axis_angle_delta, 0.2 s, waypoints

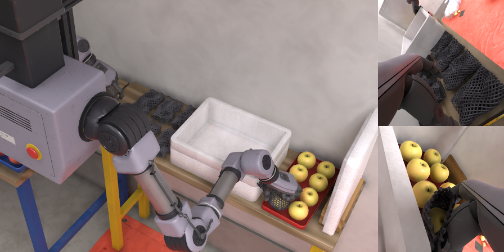R 449 -510 50, 0 0 -100, 67 -74 0, 67, tips 15 6 125, 24 88 125, 5 88 126, -11 40 66, -27 38 59. L 500 220 102, 26 0 -97, 0 100 0, 82, tips 14 2 124, 25 -95 125, 5 -95 125, -11 -40 66, -27 -38 59. Base. Camera -650 -794 1376, 63 36 -69, 53 -85 3

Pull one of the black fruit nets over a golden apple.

right position: 0.0 0.0 1.3; rotation: 0.60 0.77 0.21 0.1; gripper: 6.9; thumb: 0.0 -0.1 0.0; index: 0.0 0.0 0.0; middle: 0.0 0.1 0.0; ring: 0.0 0.0 0.0; little: 0.0 0.0 0.0
left position: 0.0 0.0 0.0; gripper: 8.2; thumb: 0.0 0.0 0.0; index: 0.0 0.0 0.0; ring: 0.0 0.0 0.0; little: 0.0 0.0 0.0
